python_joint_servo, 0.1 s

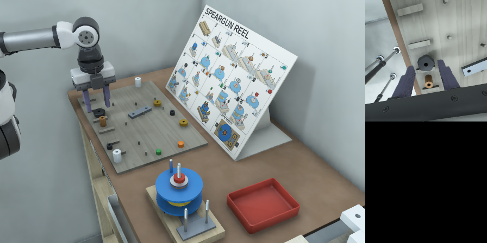R joints -97 92 85 124 85 93 74, 566 227 912, 0 0 -100, 98 -19 0, 45. Torso joints 614. Base. Camera 191 -638 1503, 51 64 -58, 78 -62 0
arm.servo_j([-1.695, 1.609, 1.477, 2.167, 1.487, 1.624, 1.283])
arm.gripper.move(0.045)
torso.move(0.614)
base.move(0.000, 0.000, 0.000)

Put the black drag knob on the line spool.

arm.servo_j([-1.696, 1.586, 1.521, 2.171, 1.529, 1.601, 1.292])
